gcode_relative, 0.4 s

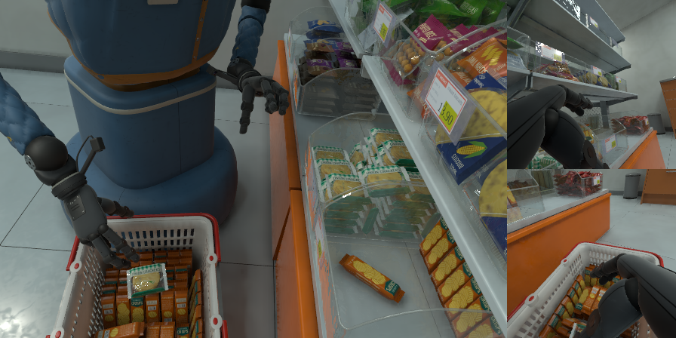R 376 -268 306, 25 57 -79, 87 -49 -8, 96, tips 17 -13 122, 29 106 123, 6 107 125, -13 40 67. L 413 49 491, 65 -59 -47, -66 -14 -74, 96, tips 17 13 122, 29 -106 123, 6 -107 125, -13 -40 67. Camera 884 -472 909, -53 58 -62, 69 72 9

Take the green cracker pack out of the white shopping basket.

T1 G91 G1 X-11.5 Y3.2 Z-44.2 A-12.4 B3.9 C2.3 S96.0
T2 G91 G1 X4.0 Y-18.8 Z-4.2 A10.0 B-8.5 C-6.7 S96.0
